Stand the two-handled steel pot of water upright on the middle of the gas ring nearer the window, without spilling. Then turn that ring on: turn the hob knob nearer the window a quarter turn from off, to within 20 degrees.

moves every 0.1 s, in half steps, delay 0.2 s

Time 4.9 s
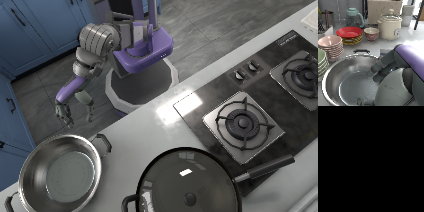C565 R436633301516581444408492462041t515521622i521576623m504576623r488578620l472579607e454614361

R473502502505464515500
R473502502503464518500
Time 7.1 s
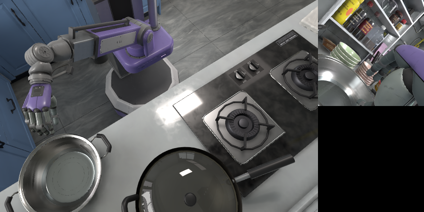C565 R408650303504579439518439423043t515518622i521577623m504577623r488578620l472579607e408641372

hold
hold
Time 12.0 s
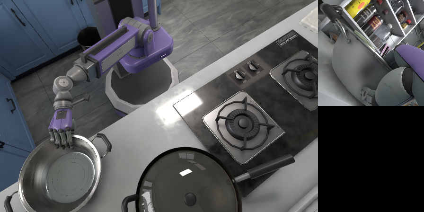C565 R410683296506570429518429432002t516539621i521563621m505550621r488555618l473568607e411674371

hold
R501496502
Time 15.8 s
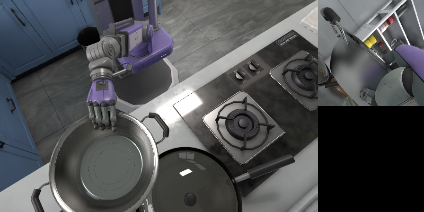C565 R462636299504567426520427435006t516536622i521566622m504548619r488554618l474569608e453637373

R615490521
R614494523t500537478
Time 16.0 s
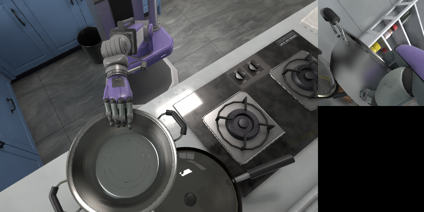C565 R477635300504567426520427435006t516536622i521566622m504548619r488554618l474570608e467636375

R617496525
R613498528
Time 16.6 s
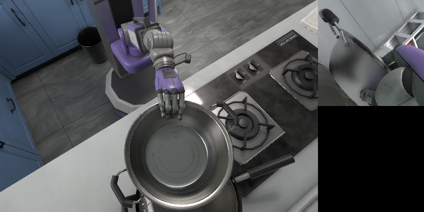C565 R512635307504567426520427435006t515536622i521566622m505548620r488554618l474572608e495637381

R603512548
R600516553
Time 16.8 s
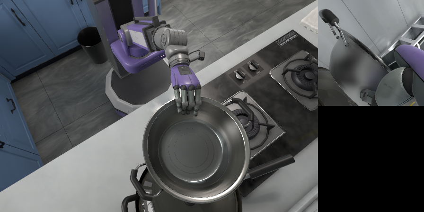C565 R523637311504567426520427435006t515535622i521566622m505548620r488554618l474572608e504638384

R598520560t502539476i500493499l501497500
R593522565t502538478
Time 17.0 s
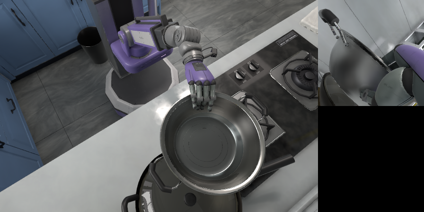C565 R531638315504567426520427435006t515536622i521566622m505548620r488554618l474572608e509639386

R588526569
R585528570
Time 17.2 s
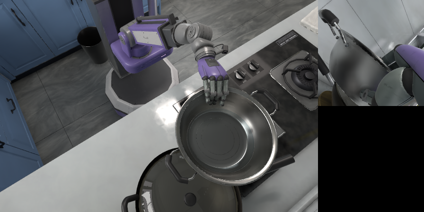C565 R544641322504567426520427435006t515536622i521566622m505548620r488554618l474572608e521642393

R585530570
R580530569
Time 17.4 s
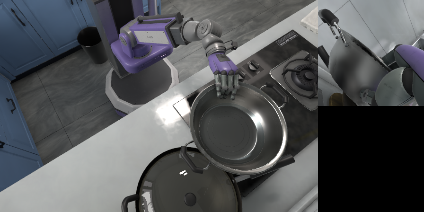C565 R553645329504567426520427435007t515535622i521567622m505548620r488554618l474572608e528645399

R575532567t502539476i500491498l500496500
R561538556
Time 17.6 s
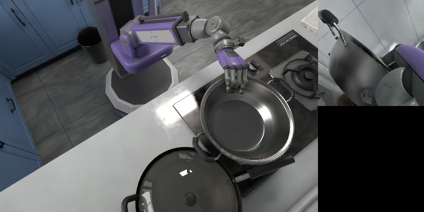C565 R562648336504567426520427435007t515535622i521567622m505548620r488554618l474572608e535648404

R543544537
R520540519t502538477i500493499l500495500
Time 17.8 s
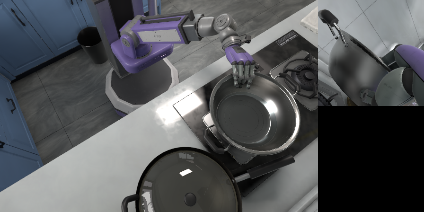C565 R570652342504567426520426435007t515535622i521566622m505548620r488554618l473572608e541652409

R507528508
R499514504
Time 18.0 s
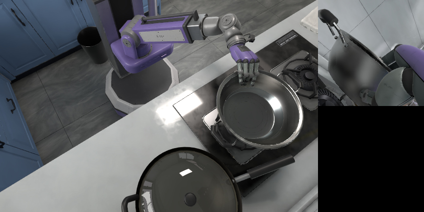C565 R574656345504567426520427435006t515535622i521565621m505548620r488554618l473573607e542654410

hold
hold
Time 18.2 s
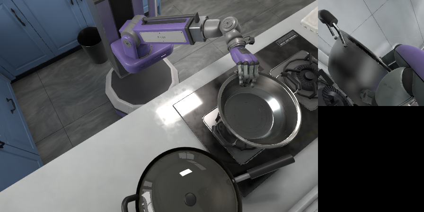C565 R575661346504567426521427435007t515535622i522566622m505548620r488554618l473572607e543658411

hold
hold
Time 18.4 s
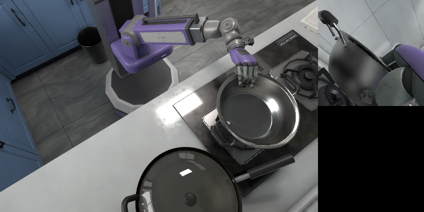C565 R575661346504567426521427435007t515535622i522567622m505548620r488554618l473572607e543658411

hold
R494492500
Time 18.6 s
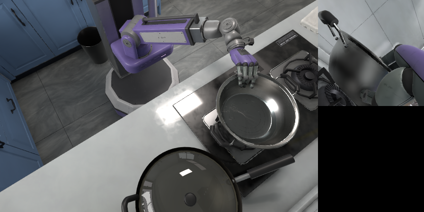C565 R575661346504567426520427435007t515535622i522567622m505548620r488554618l473571608e543658411

R492492500t504539477
hold
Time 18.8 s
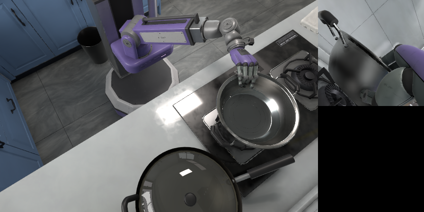C565 R575661346504567426520427435007t515535622i522567622m505548620r488554618l473571608e543658411

hold
hold
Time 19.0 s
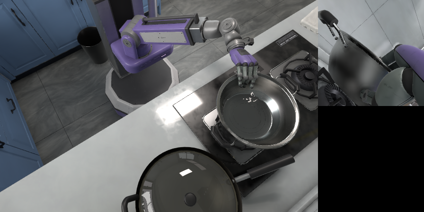C565 R574661346504567426521427435007t515535622i522567622m505548620r488554618l473572607e543658411

hold
hold
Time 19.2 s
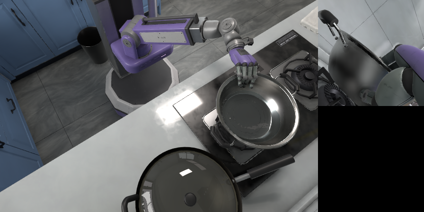C565 R574661346504567426521427435007t515535622i522567622m505548620r488554618l473571607e543658411

hold
hold
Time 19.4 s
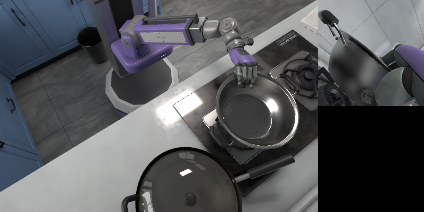C565 R574661346504567426520427435007t515535622i522567622m505548620r488554618l473571608e543658411

hold
hold
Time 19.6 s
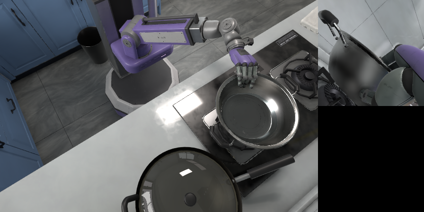C565 R574661346504567426520427435007t515535622i522567622m505548620r488554618l473571608e543658411

hold
hold
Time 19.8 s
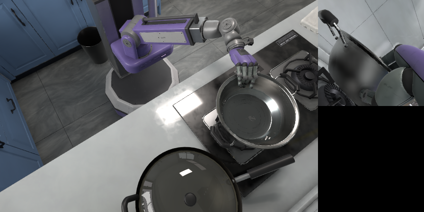C565 R574661346504567426521427435007t515535622i522567622m505548620r488554618l473571608e543658411

hold
hold
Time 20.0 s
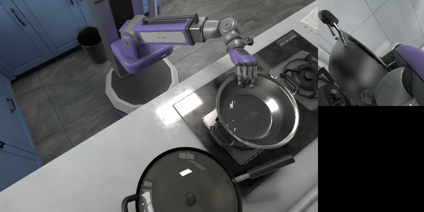C565 R574661346504567426521427435007t515535622i522567622m505548620r488554618l473571608e543658411

R498498501
R497504499
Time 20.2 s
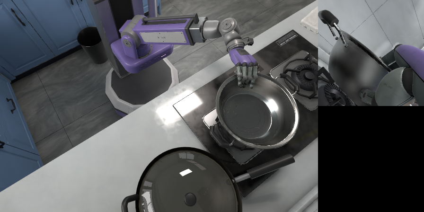C565 R574661346504567426521427435007t515535622i522567622m505548620r488554618l473571608e543658411

R497512497t504540475m500499499
R498516494496500499500t504539476
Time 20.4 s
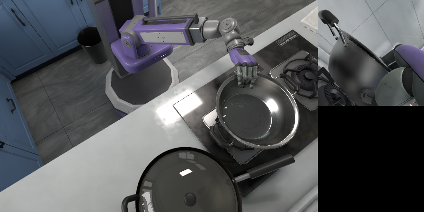C565 R574662346504567426520427435007t515535622i522567622m505548620r488554618l473571608e543659411

R497516497497500499500t504540475
R496514499497500497500
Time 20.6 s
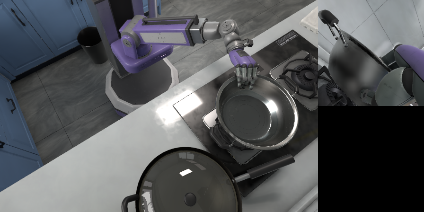C565 R575663345504567426521427435007t515535622i522567622m505548620r488554618l473571608e543660411

R496512501497500497500
R498508501
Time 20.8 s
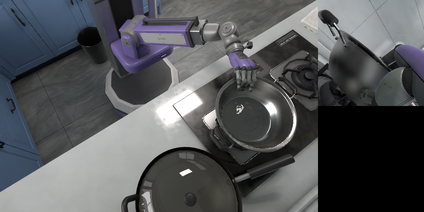C565 R575666345505568427520428434007t515536622i522567622m505548620r488554618l473571608e542662410

R498502501t504538476m500497498l500496500
R496498501
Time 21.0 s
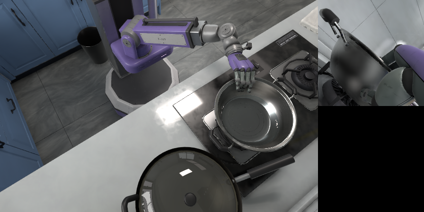C565 R575668345506569428519428433005t516537622i522567622m505549621r488554618l473570608e542663410

hold
hold
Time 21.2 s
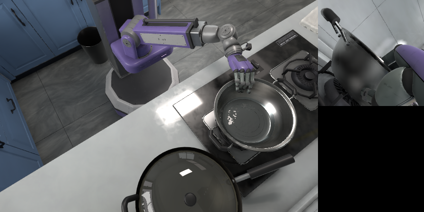C565 R575669345506569427519428433005t516538621i522567622m505549621r488554618l473570608e542663410

Rt503536477m500496498l501496500
hold
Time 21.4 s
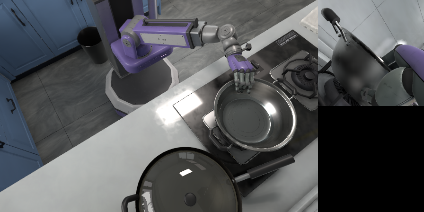C565 R575669345506569427519428433005t516538621i522567622m505549621r488554618l473570608e542663410

hold
hold
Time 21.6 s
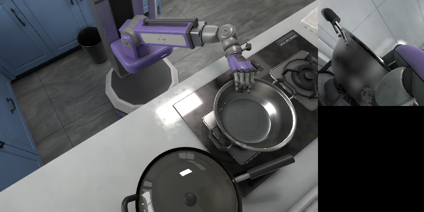C565 R575669345506569427519428433005t516538621i522567622m505549621r488554618l474569608e542663410

hold
hold
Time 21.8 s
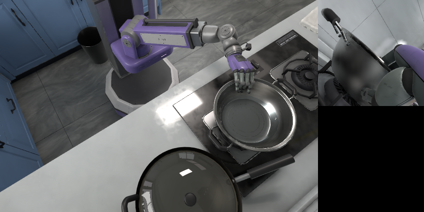C565 R575669345506569427519428433005t516538621i522567622m505549621r488554618l474569608e542663410

hold
hold
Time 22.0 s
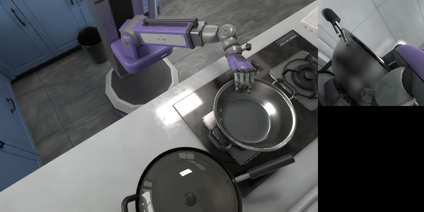C565 R575669345506569427519428433005t516538621i522567622m505549621r488554618l474569608e542663410

hold
hold
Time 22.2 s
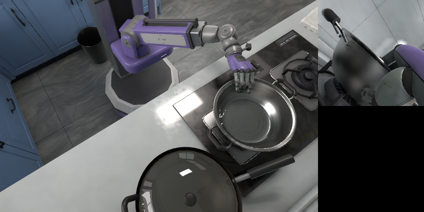C565 R575669345506569428519428433005t516538621i522567622m505549621r488554618l474569608e542663410

hold
Rl500498500
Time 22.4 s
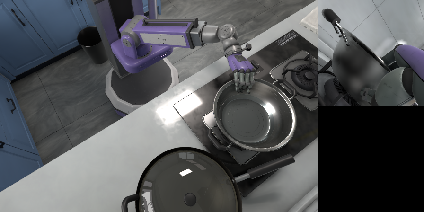C565 R575669345506569428519428433005t516538621i522567622m505549621r488554618l474569608e542663410

hold
hold
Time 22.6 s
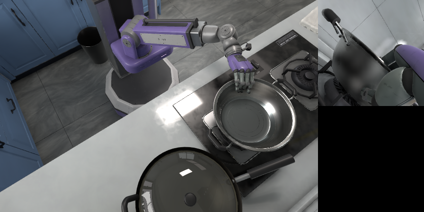C565 R575669345506569428519428433005t516538621i522567622m505549621r488554618l474569608e542663410

hold
hold
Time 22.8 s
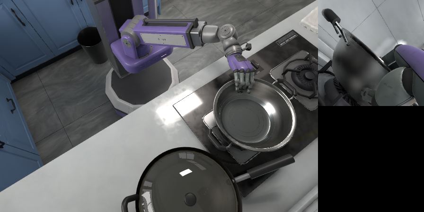C565 R575669345506569428519428433005t516538621i522567622m505549621r488554618l474569608e542663410

R498498501500500500500t502528485i500494499m500497498
Rt500510496i500498499m500499499l500499500
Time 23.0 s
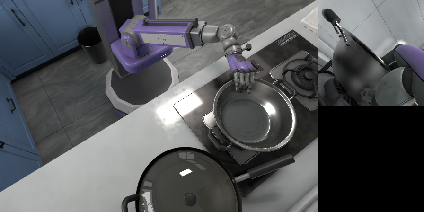C565 R575669345506569428519428433005t516538621i522567622m505549621r488554618l474569608e542663410

Rt500499500i500501500m500501500l500501500
Rr500501500
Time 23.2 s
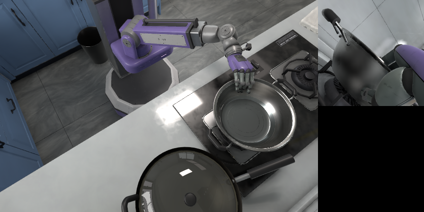C565 R575669345506569428519429433005t516538621i522567622m505549621r488554618l474569608e542663410

Rt500499500i500502501m500501500r500502500l500501500
Rm500501500l500501500
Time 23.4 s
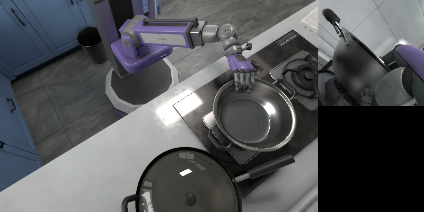C565 R575669345506570428519429432006t516537622i522567622m505550621r488554618l474570608e542663410

Rt499498499i500502500m500503500r500504500l500503500
Rt499492499i500508500m500510501r500509501l500505500
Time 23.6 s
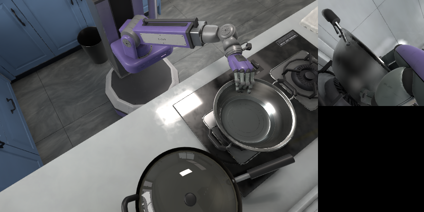C565 R575668345506569428519428433010t516535622i522570622m505551621r488555618l474571608e542663410

Rt499486500i500515501m500512501r500510501l500508499
Rt499486500i500518500m500515501r500511501l499512498
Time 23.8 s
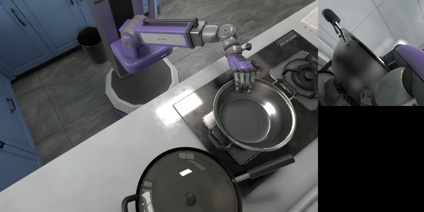C565 R575668345506569428519428433011t516535622i522571623m505552621r488556618l474572608e542663410

R497498499t500489501m500515501r499512501l499511497
Rm499513501r499511501l499506499
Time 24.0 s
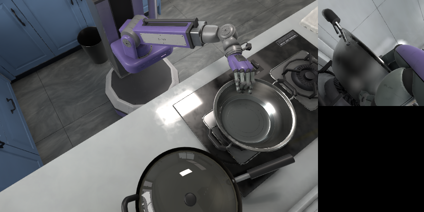C565 R575669345506569428519428433031t515526621i522582623m505561622r488565619l474578607e542663410

Ri499500500l499500500
Rl500497501
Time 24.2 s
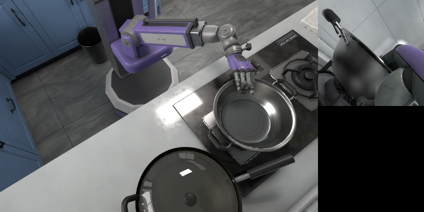C565 R575669345506569428519428433043t515520622i522589623m505569622r488570619l473585606e542663410

Ri500497500l500497501
Rt500501500l500497501
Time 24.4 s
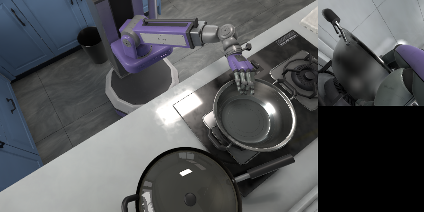C565 R575669345506569428519428433050t515517622i521590623m504576623r487577620l472585605e542663410

R497496499i500497500
Rl500498501
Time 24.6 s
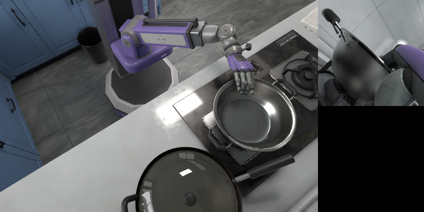C565 R575669345506569427519428433050t515517622i521588623m504576623r487577620l473583606e542663410

Ri500497500l500498501
Ri500497500l500498501
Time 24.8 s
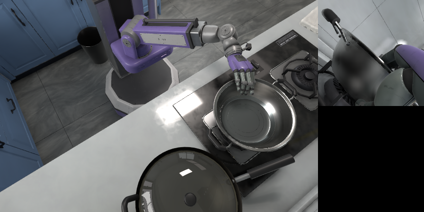C565 R575668345506569427519428433048t516518622i521586623m504576623r487577620l473582606e542663410

Ri500497500
Ri500498500l500499500
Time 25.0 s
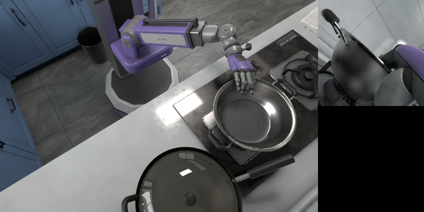C565 R574668345506569428519428433047t516518622i521584623m504576623r487577620l473581607e542663410

Ri500497500
Ri500497500
